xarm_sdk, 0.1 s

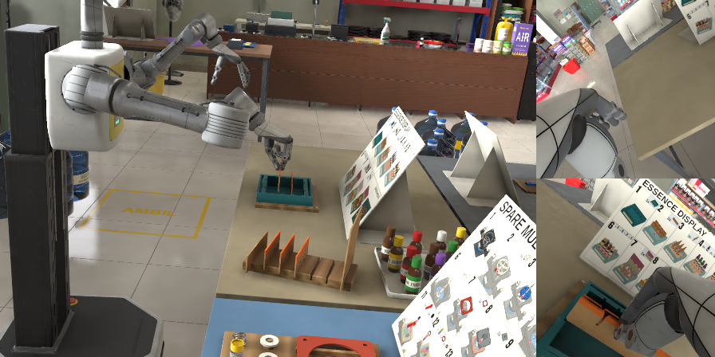R 621 -38 97, 14 -3 -99, 98 -11 14, 0, tips 18 44 133, 18 56 135, 7 49 67, -11 46 60. L 453 500 246, 0 0 -100, -100 0 0, 104, tips 9 10 133, 25 -112 135, 7 -113 135, -11 -113 131. Base. Camera 447 -1812 655, 7 94 -32, 100 -5 7
right.set_servo_cartesian([620.9, -38.5, 96.9, 171.7, 0.7, 83.8])
right.set_gripper_position(0)
right.move_thumb(17.5, 43.9, 133.2)
right.move_index(18.1, 55.8, 135.4)
right.move_middle(7.2, 48.8, 67.5)
right.move_ring(-10.8, 46.2, 60.0)
left.set_servo_cartesian([453.3, 500.2, 246.1, 179.9, -0.1, -90.0])
left.set_gripper_position(850)
left.move_thumb(8.8, 9.9, 133.1)
left.move_index(24.9, -112.5, 134.8)
left.move_middle(6.5, -112.6, 135.3)
left.move_ring(-11.3, -113.2, 131.3)
base.move(0.0, 0.0, 0.0)

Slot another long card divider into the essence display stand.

right.set_servo_cartesian([621.2, -38.6, 81.8, 171.7, 0.6, 83.8])
right.move_thumb(21.8, 79.5, 113.7)
right.move_index(26.3, 18.5, 111.7)
right.move_middle(7.2, 48.3, 67.7)
right.move_ring(-10.8, 45.6, 60.3)
left.set_servo_cartesian([453.3, 500.1, 246.4, 179.9, -0.1, -90.0])
base.move(0.0, 0.2, 0.0)
